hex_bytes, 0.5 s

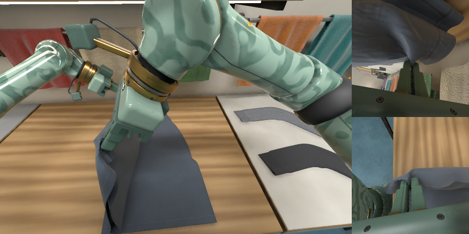R -114 190 152, -60 79 -13, -22 0 98, 6. L -179 278 438, 69 68 23, -32 1 95, 3. Base. Head 0 42. Camera 434, 0 67 74, 100 0 0

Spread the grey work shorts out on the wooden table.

B548809E07D2974839F5D9C48A958382E71E82DFE0800800800800800
